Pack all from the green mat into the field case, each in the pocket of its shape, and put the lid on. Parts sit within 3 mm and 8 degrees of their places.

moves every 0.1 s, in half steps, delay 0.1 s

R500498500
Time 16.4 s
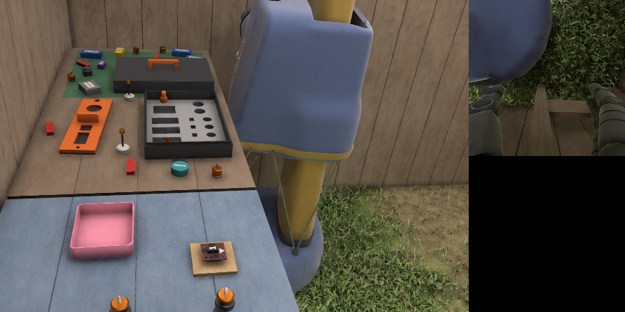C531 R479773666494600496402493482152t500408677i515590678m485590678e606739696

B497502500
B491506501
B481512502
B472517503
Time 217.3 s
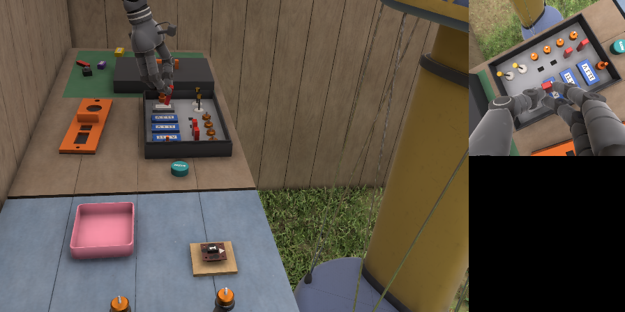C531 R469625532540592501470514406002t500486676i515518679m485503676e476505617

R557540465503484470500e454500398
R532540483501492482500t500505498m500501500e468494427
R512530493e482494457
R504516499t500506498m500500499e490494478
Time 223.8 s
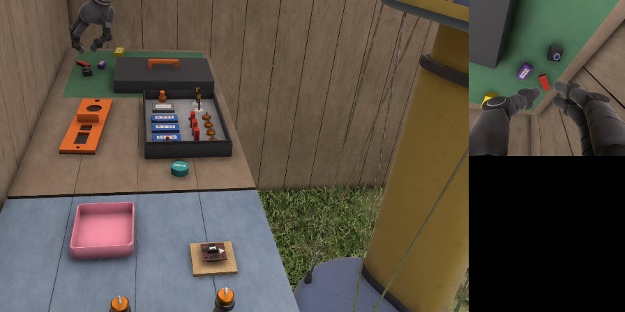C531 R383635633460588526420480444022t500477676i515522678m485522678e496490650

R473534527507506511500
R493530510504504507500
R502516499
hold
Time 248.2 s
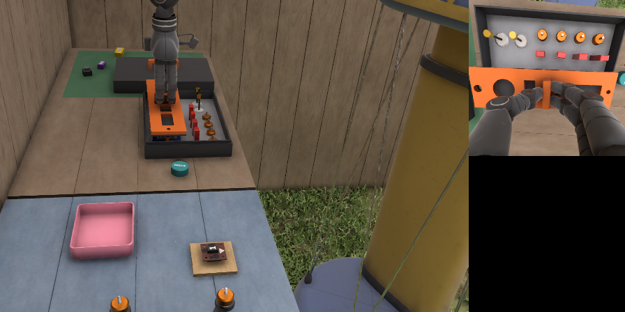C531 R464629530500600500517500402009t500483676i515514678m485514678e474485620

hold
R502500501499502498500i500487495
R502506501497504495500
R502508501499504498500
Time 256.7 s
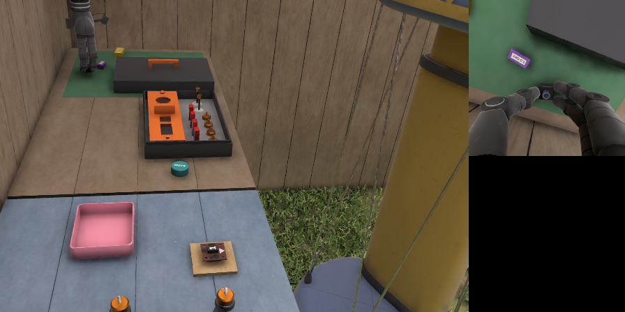C531 R388640615500600500543500410024t500475676i515522678m485522678e481492629

R535412461500484500500
R554418435500476500500e517454532
R569440419501468498500
R576464408501464498500
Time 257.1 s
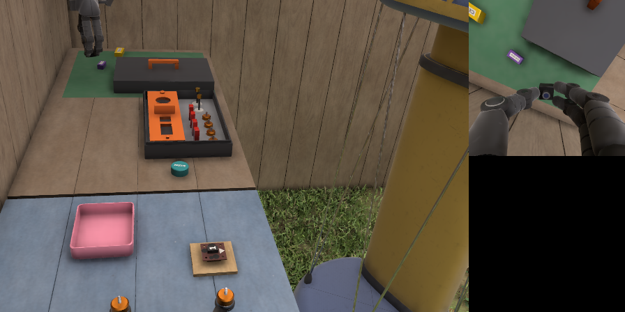C531 R398624603499600500558501418024t500475676i515521678m485521678e486481639

R582484404501462498500
R582492402499462498500e495492496
R583496400499462498500
R582496402499462498500
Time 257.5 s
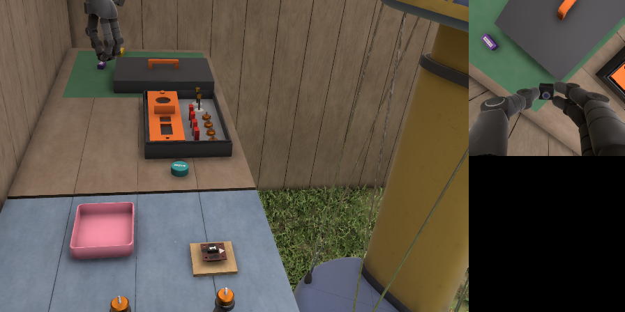C531 R415623582499600501578501437024t500475676i515521678m485521678e488479641

R584498402499462498500
R584498402499462498500
R584498402499462498500e475500467
R582496402501462498500e474496463
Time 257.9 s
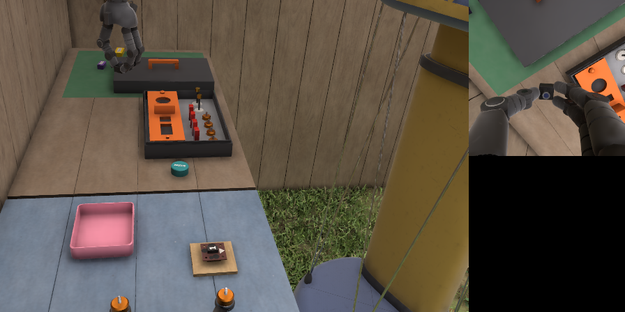C531 R432623562500600500592501462024t500475676i515521678m485521678e485479637

R582496404501462498500e471500458
R582496402499462498500e469500453
R582498404499462498500e466502446
R581498406499462498500e466504441
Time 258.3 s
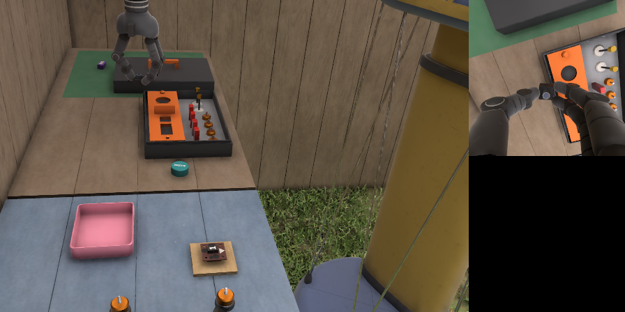C531 R449623541500600501599500489024t500475676i515521678m485521678e478479627

R576500410500464500500e465504437
R571506417500468500500e467512436
R556510434499474498500e474510448
R541518456499482498500
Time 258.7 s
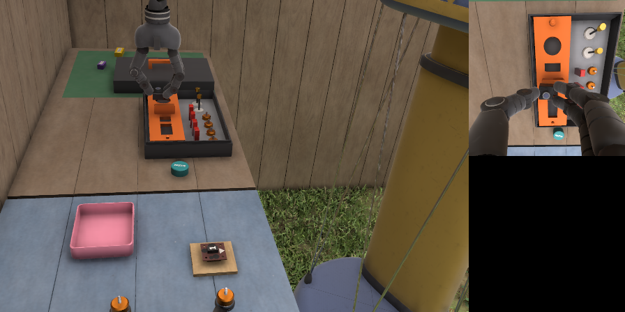C531 R463625524500600501599500513024t500475676i515521678m485521678e471480613

R522526477
R509534492
R504532501
R501526502
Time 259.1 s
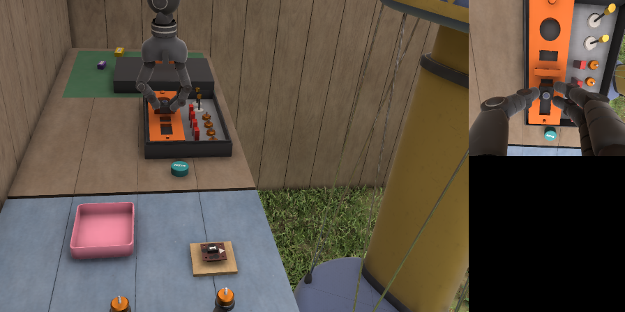C531 R466632521501600501599499517024t500475676i515521678m485521678e469484608

R502514499
hold
hold
hold
R502496501
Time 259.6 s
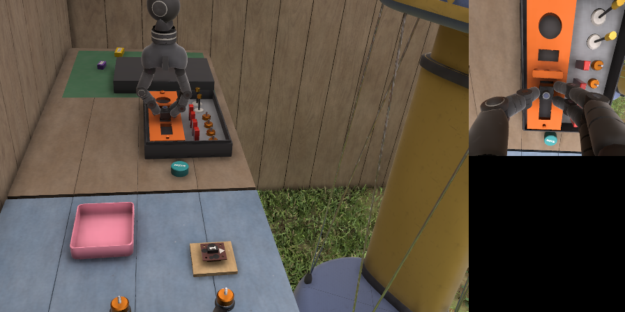C531 R466634521501600501599499517024t500475676i515521678m485521678e469485608

hold
hold
R502498501
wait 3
R504502501499498502500
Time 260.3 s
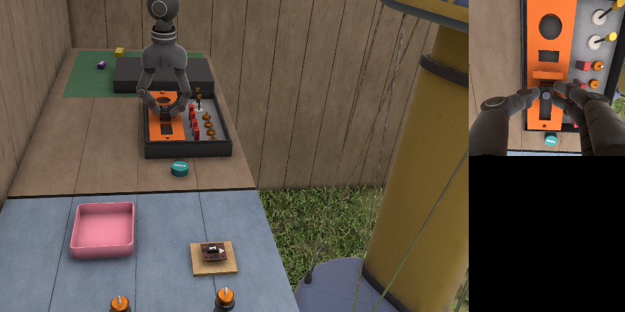C531 R466634521501600501599499516024t500475676i515521678m485521678e469485608

R504506501497500503500
R504508501
R504508499
R502506499
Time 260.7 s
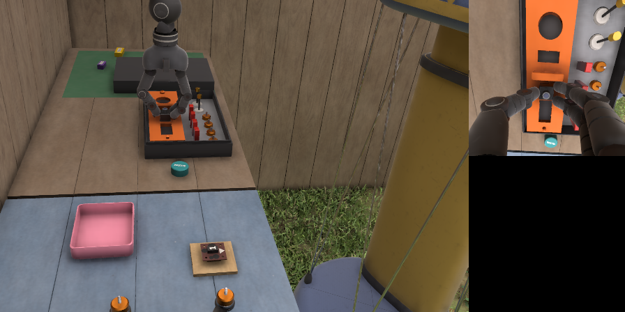C531 R466636521499600499599501517024t500475676i515521678m485521678e470486609

R502504499
R502502499
hold
hold
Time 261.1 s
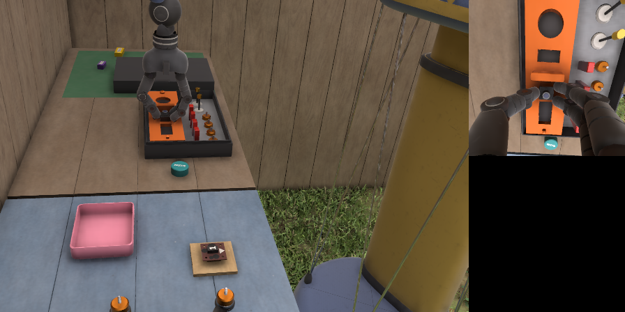C531 R466637521499600499599501517024t500475676i515521678m485521678e469487609

hold
Rt500504499i500497499m500497499
Rt500499500i500499500m500499500
Rt500498500i500502500m500501500
Rt500498500i500503500m500503500
Rt500498500i500504500m500504500
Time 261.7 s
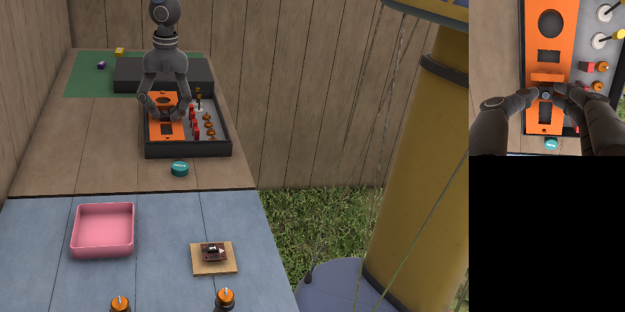C531 R466637521499600499599501517027t500473677i515522678m485522678e469487609

hold
Rt500499500i500503500m500503500
hold
Rt500501500i500501500
hold
